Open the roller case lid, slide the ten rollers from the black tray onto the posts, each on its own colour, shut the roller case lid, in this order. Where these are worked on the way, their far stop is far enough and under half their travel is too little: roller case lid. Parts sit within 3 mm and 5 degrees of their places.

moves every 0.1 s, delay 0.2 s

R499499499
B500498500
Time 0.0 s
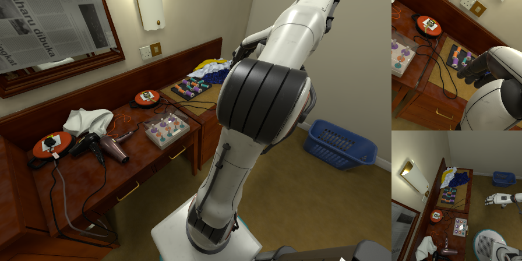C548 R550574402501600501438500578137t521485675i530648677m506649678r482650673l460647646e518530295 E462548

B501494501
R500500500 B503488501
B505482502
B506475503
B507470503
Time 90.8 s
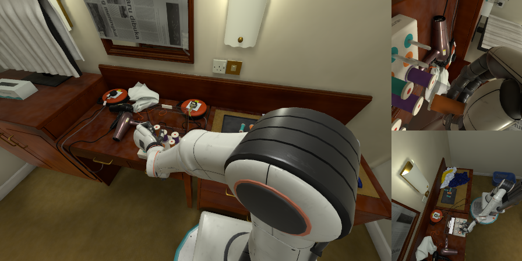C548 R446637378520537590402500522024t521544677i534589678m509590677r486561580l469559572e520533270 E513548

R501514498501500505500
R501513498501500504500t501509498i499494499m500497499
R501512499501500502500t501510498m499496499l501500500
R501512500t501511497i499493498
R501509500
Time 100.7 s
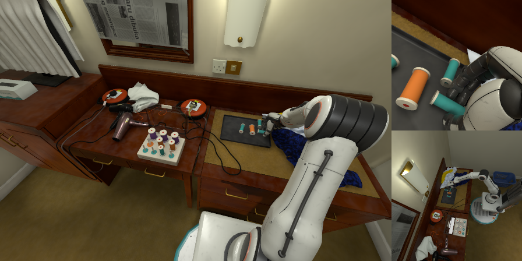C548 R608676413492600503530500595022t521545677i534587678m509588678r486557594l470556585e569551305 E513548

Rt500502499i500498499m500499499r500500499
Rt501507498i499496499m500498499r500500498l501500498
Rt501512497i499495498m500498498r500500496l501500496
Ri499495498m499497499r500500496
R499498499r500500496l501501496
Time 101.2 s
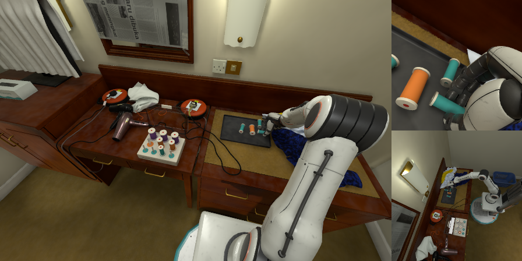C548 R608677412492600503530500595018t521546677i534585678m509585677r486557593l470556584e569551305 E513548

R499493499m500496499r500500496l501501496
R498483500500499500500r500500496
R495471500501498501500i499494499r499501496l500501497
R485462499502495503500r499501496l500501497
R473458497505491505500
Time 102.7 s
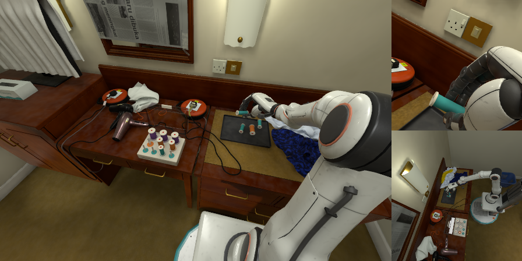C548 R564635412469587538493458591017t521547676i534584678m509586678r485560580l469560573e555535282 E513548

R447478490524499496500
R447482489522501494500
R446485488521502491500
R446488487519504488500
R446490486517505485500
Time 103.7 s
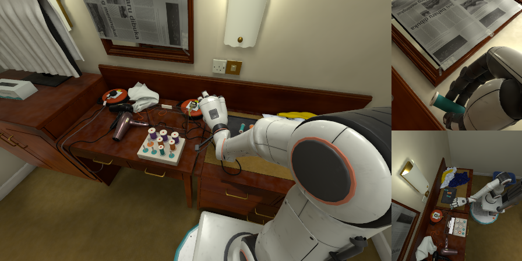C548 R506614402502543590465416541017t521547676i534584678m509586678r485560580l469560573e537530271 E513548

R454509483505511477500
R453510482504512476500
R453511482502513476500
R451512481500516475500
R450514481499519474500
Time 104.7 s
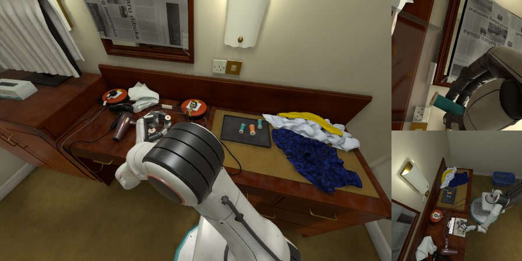C548 R457625381575506566441463571017t521547676i534584678m509586678r485560580l469560573e492548281 E513548

R467514484485518494500
R468513485484516496500
R475509488486512498500
R485506491490507500500
R493502495495502501500
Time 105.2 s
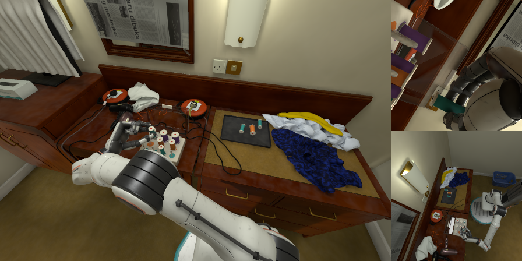C548 R439633371594506534466493594017t521547676i534584678m509586678r485560580l469560573e473569283 E513548

R498500499498500501500
R501500500
hold
hold
hold
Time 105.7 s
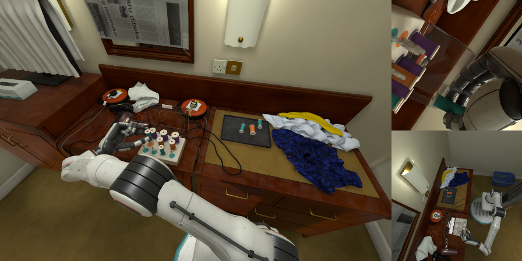C548 R436634369595509530470501595017t521547676i534584678m509586678r485560580l469560573e470574283 E513548

hold
R502498501
R503498501
Rt502510497m499496498r500502499
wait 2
R499510499502500500500
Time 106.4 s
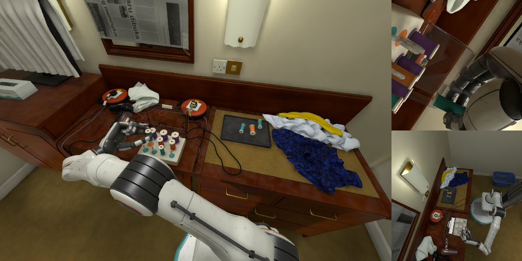C548 R437634369595509530470500595017t521547676i534585678m509586678r485561579l469560572e470573283 E513548

R498521499503500500500
R498526499503500500500
R499523499503500500500
R500519499
R500514499
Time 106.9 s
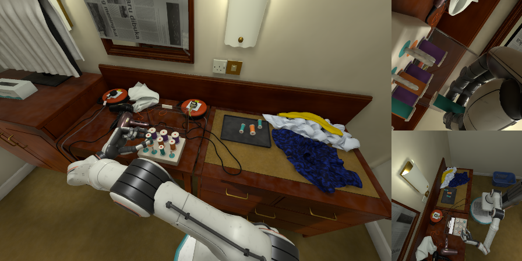C548 R436643369595508530470496595017t522547676i534585678m509585677r486561579l469560572e467579284 E513548

R501509500
R501506500
R501506500
R501506499
R502506499
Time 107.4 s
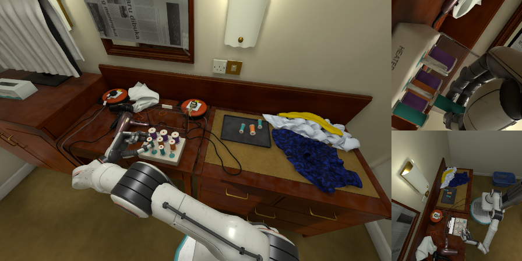C548 R435649369595507530470496595017t522547676i534585678m509585677r486561579l469560572e465584284 E513548

R501506500
R501504500
hold
hold
hold
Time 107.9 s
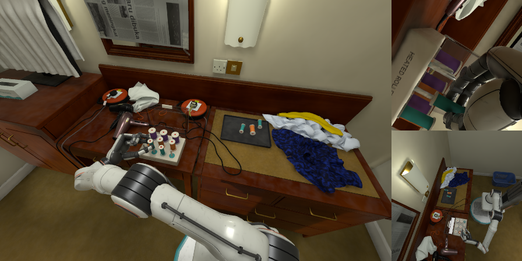C548 R435652369595507530470496595017t522547676i534585678m509585677r486561579l469560572e464586285 E513548

R501500500499500507500
R501502500497500513500
R502502500495500516500
R502503499495500516500
R502502499495500516500
R501503500495500516500
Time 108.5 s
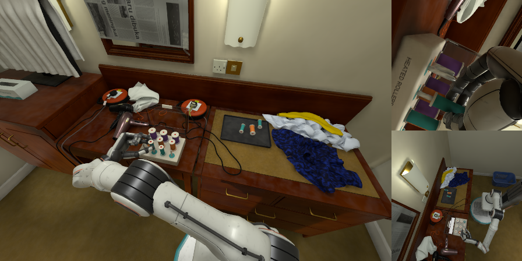C548 R436654369593523530471495595017t522547676i534585678m509585677r486561579l469560572e467580284 E513548

R502503500495500516500
R503503500495500516500
R504502500495500516500t500509498m500497499
R504503500495500515500
R503504500497500510500
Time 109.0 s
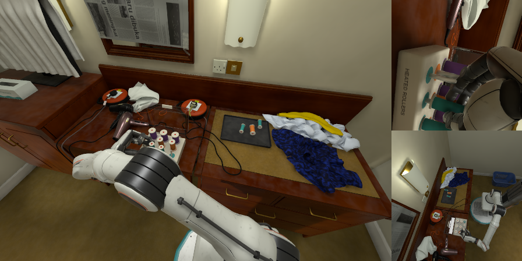C548 R436658369582551526472496596016t522547676i534584678m509585677r486561579l469560572e475567284 E513548

R502503500
R501502500
hold
hold
Rt500506498i499496499m500497499
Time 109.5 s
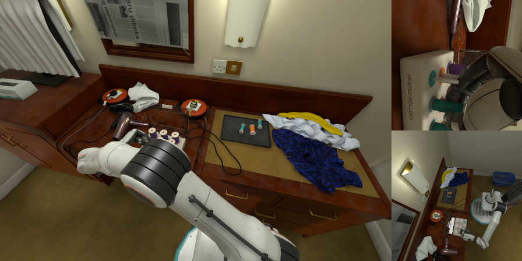C548 R436660369574563524472496596016t521548676i534584678m509586677r486561579l469560572e479562284 E513548

Rt500502500i500499500m500499500
Rt500499500i500501500m500501500
Rt500499500i500501500
Rt500498500i500502500m500502500
Rt500498500i500503500m500503500
Rt500496500i500504500m500504500
Rt500497500m500502500r500500501l500500501
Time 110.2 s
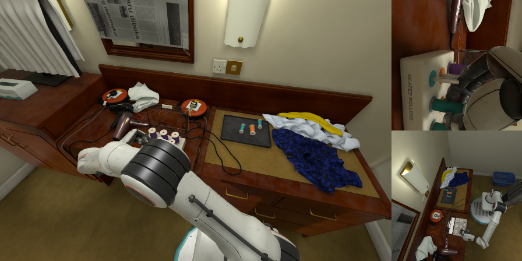C548 R436661369573563524472496596020t521546676i534586678m509587677r486561579l469560572e479562284 E513548

Ri500503500m500501500r500499502l500500504
Rr500497508l501497507
Rt500499500r500498505l502495506
Rm500501500r500498509l501497506
Rr500499507l501499505
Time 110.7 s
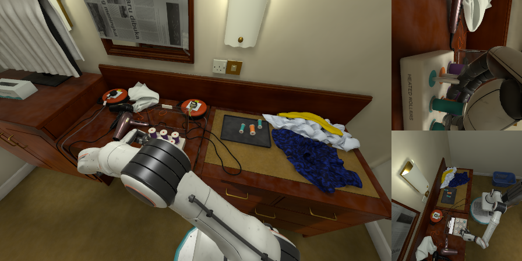C548 R436661369574563524472496596027t521543676i534591678m509591677r486560583l469559576e479562284 E513548

R499496499r500499506
R496491498l501500502
R491480496500501500500r500500502
R488470496r500500501l500500501
R496465500501504503500
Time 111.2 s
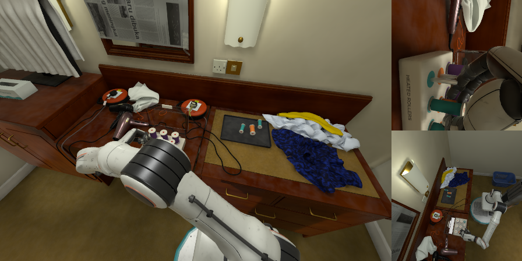C548 R435659369573564524472496596028t521542676i534591678m509592678r486557593l470555584e479561283 E513548

R511466505501507506500
R534471512502511510500
R553477516503515513500
R564483518503518514500
R568486519504519514500
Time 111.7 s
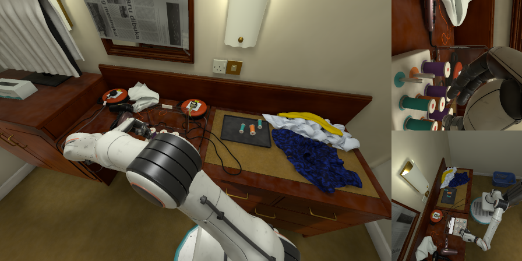C548 R438643370569570518483492598028t521542676i534591678m509592678r486557594l469555585e486554282 E513548

R570489519505520514500
R571491518506521514500
R570493517507522513500
R570495517507522512500
R570499518507523511500
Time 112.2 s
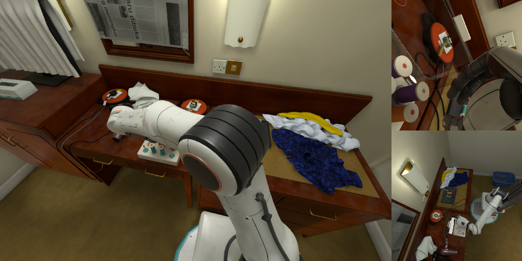C548 R473637379550586503522484596028t521542676i534591678m509592678r486557594l469555585e508540282 E513548

R570502519508524511500
R569505520508524510500
R568506521508523509500
R568509521509524508500
R567512521510524508500
